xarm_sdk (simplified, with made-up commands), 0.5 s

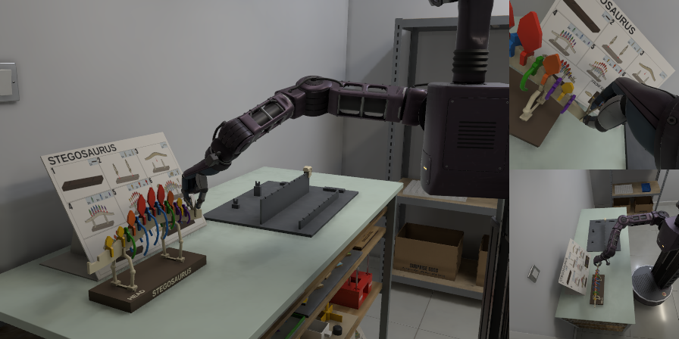R 644 -11 135, 8 3 -100, 94 -34 7, 6, tips 13 26 104, 13 52 105, 6 37 56, -8 35 49, -18 34 45. Base. Camera 279 1065 474, 19 -96 -22, -98 -20 0
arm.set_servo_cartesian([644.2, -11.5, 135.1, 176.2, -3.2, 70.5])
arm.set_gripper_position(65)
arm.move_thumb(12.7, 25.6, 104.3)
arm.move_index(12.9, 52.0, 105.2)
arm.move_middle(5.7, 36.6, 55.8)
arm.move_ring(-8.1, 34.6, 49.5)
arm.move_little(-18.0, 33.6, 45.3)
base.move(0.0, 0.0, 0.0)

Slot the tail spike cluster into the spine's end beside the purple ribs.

arm.set_gripper_position(144)
arm.move_thumb(12.6, 19.3, 104.1)
arm.move_index(12.7, 59.2, 105.2)
arm.move_middle(5.7, 36.6, 56.7)
arm.move_ring(-8.2, 34.7, 49.2)
arm.move_little(-17.8, 33.7, 45.3)
base.move(0.1, 0.2, 0.0)
